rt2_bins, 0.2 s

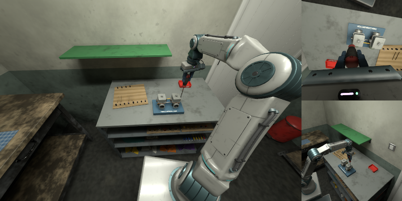R 588 2 290, 6 2 -100, -40 91 -1, 31. Camera 3 161 671, 69 9 -72, 13 -99 0

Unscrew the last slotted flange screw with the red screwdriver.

0 130 127 128 128 129 213 203
